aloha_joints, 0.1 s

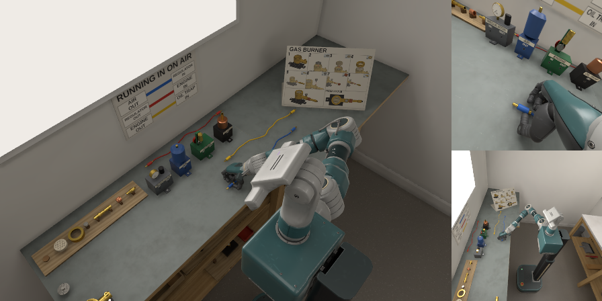R joints 58 72 -95 113 -151 32 -102, 472 -231 -1, 0 24 -97, 100 0 0, 13, tips 17 27 106, 17 67 107, 6 43 74, -10 41 66, -21 39 60. Torso joints 760. Base. Camera -106 364 1227, 46 -45 -77, -72 -69 -3
[1.017, 1.255, -1.663, 1.965, -2.637, 0.562, -1.783, 0.14, 0.017, 0.027, 0.106, 0.017, 0.067, 0.107, 0.006, 0.043, 0.074, -0.010, 0.041, 0.066, -0.021, 0.039, 0.060, 0.760, 0.000, 0.000, 0.000]

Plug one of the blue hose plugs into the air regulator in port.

[1.000, 1.245, -1.659, 1.953, -2.660, 0.556, -1.767, 0.14, 0.018, 0.027, 0.107, 0.017, 0.067, 0.107, 0.006, 0.043, 0.074, -0.010, 0.041, 0.066, -0.021, 0.039, 0.060, 0.760, 0.000, 0.000, 0.000]
